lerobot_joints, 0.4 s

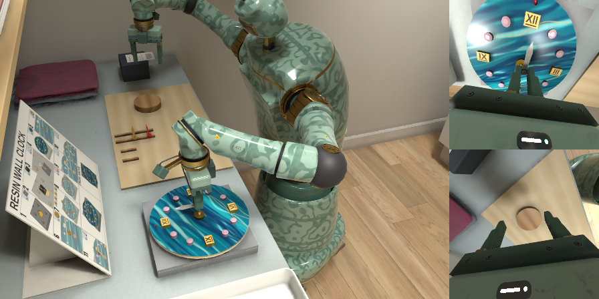R joints 145 62 -102 108 -115 129 -66, 502 -320 164, 1 0 -100, -92 40 -1, 80. L joints 141 70 -108 107 146 -122 77, 505 383 99, -2 0 -100, -1 -100 0, 14. Torso joints 128. Base. Camera 675 1110 820, -25 -76 -60, -95 31 1
{"right_j1.pos": 145.0, "right_j2.pos": 62.0, "right_j3.pos": -101.7, "right_j4.pos": 107.7, "right_j5.pos": -115.4, "right_j6.pos": 128.9, "right_j7.pos": -66.3, "right_grip.pos": 73, "left_j1.pos": 140.7, "left_j2.pos": 70.3, "left_j3.pos": -107.5, "left_j4.pos": 106.8, "left_j5.pos": 145.7, "left_j6.pos": -122.4, "left_j7.pos": 77.4, "left_grip.pos": 13, "t1.pos": 128.2, "forward.pos": 0.0, "left.pos": 0.0, "turn_left.pos": 0.0}

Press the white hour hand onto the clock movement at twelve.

{"right_j1.pos": 145.0, "right_j2.pos": 62.0, "right_j3.pos": -101.7, "right_j4.pos": 107.7, "right_j5.pos": -115.5, "right_j6.pos": 128.9, "right_j7.pos": -66.3, "right_grip.pos": 73, "left_j1.pos": 140.1, "left_j2.pos": 71.5, "left_j3.pos": -107.5, "left_j4.pos": 107.2, "left_j5.pos": 144.4, "left_j6.pos": -122.0, "left_j7.pos": 76.9, "left_grip.pos": 0, "t1.pos": 128.2, "forward.pos": 0.0, "left.pos": 0.0, "turn_left.pos": 0.0}
